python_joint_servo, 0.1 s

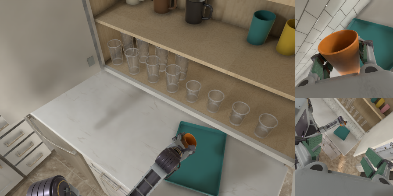R joints 28 104 27 107 -21 85 -40, 324 -290 746, 29 79 -54, 95 -19 23, 112. L joints 17 -7 16 122 145 86 -14, 572 476 263, 51 60 -62, 44 -80 -41, 68. Torso joints 512. Camera 363 -28 1212, 6 65 -76, 99 -14 -5
right.servo_j([0.495, 1.811, 0.474, 1.864, -0.375, 1.491, -0.704])
right.gripper.move(0.112)
left.servo_j([0.291, -0.128, 0.275, 2.124, 2.524, 1.499, -0.243])
left.gripper.move(0.068)
torso.move(0.512)

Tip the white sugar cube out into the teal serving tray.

right.servo_j([0.494, 1.813, 0.475, 1.865, -0.374, 1.490, -0.704])
left.servo_j([0.216, -0.080, 0.309, 2.070, 2.566, 1.410, -0.302])
left.gripper.move(0.052)
